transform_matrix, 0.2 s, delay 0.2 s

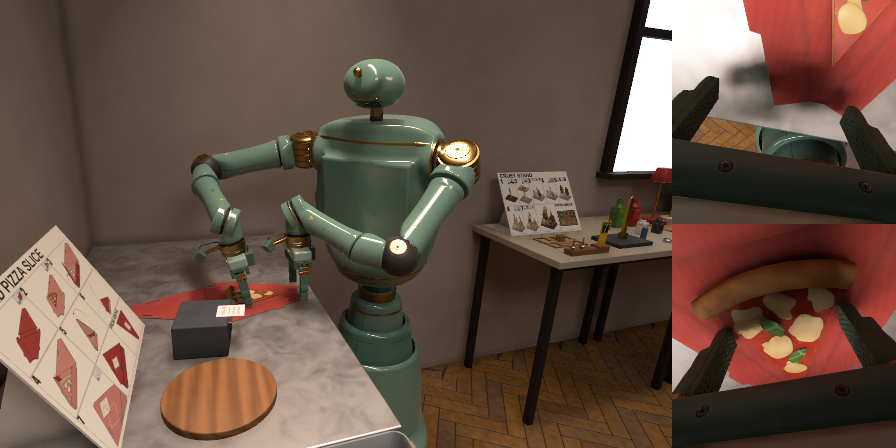R 401 -207 18, -16 14 -98, -64 -77 0, 93. L 319 -92 36, -2 1 -100, -64 -77 0, 110. Base. Camera 1150 513 506, -83 -49 -27, -52 86 3
right matrix: 0.750 -0.642 -0.161 0.401 -0.626 -0.767 0.141 -0.207 -0.214 -0.004 -0.977 0.018; gripper: 0.093
left matrix: 0.770 -0.637 -0.018 0.319 -0.637 -0.771 0.010 -0.092 -0.020 0.004 -1.000 0.036; gripper: 0.110
base: 0.000 0.000 0.000

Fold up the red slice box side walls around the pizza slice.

right matrix: 0.750 -0.642 -0.161 0.401 -0.627 -0.767 0.140 -0.208 -0.213 -0.004 -0.977 0.017
left matrix: 0.770 -0.637 -0.024 0.292 -0.637 -0.771 0.019 -0.113 -0.031 0.001 -1.000 0.019
